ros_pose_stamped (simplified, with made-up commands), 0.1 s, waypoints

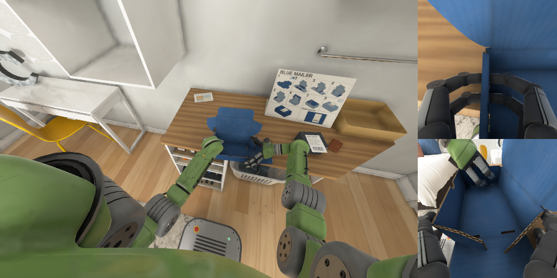R 561 -116 31, 0 91 -41, 100 -2 -3, 126, tips 19 -92 135, 18 92 134, -18 92 135, -18 -92 135. L 575 80 26, 61 12 -78, 10 -99 -7, 6, tips 18 9 126, 18 -13 126, -18 -12 125, -18 10 124. Base. Camera 104 -32 725, 57 17 -81, 24 -97 -3
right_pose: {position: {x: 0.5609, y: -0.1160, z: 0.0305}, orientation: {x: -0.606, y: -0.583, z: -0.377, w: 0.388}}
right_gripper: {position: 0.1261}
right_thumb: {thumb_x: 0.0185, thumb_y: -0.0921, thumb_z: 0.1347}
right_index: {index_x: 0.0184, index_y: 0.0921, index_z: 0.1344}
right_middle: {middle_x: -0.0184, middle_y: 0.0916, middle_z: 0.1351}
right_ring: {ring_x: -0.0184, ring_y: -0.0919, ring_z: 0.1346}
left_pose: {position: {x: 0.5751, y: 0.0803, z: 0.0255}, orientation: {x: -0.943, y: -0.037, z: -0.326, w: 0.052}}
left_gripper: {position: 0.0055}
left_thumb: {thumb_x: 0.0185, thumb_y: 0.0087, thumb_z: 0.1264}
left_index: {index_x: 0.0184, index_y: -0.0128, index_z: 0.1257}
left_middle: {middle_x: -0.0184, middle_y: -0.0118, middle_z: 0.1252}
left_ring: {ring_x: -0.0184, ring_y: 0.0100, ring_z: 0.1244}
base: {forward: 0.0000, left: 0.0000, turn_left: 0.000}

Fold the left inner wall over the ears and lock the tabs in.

right_pose: {position: {x: 0.5606, y: -0.1156, z: 0.0306}, orientation: {x: -0.606, y: -0.584, z: -0.378, w: 0.387}}
right_gripper: {position: 0.1257}
right_thumb: {thumb_x: 0.0186, thumb_y: -0.0923, thumb_z: 0.1343}
right_index: {index_x: 0.0184, index_y: 0.0924, index_z: 0.1341}
right_middle: {middle_x: -0.0184, middle_y: 0.0920, middle_z: 0.1349}
left_pose: {position: {x: 0.5737, y: 0.0810, z: 0.0254}, orientation: {x: -0.943, y: -0.033, z: -0.327, w: 0.046}}
left_gripper: {position: 0.0000}
left_thumb: {thumb_x: 0.0185, thumb_y: 0.0011, thumb_z: 0.1229}
left_index: {index_x: 0.0184, index_y: -0.0014, index_z: 0.1210}
left_middle: {middle_x: -0.0184, middle_y: -0.0014, middle_z: 0.1216}
left_ring: {ring_x: -0.0184, ring_y: 0.0026, ring_z: 0.1224}
base: {forward: -0.0005, left: 0.0002, turn_left: 0.000}
